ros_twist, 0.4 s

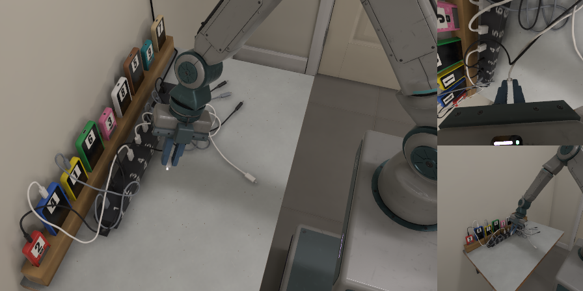R 547 55 103, 20 36 -91, -85 -40 -34, 11. Base. Camera 281 528 891, 18 -55 -81, -95 -31 -1

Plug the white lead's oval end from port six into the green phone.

twist: {linear: {x: 0.027, y: 0.002, z: 0.040}, angular: {x: -0.38, y: -0.30, z: 0.38}}
gripper: {position: 0.000}
cmd_vel: {linear: {x: 0.000, y: 0.000}, angular: {z: 0.000}}
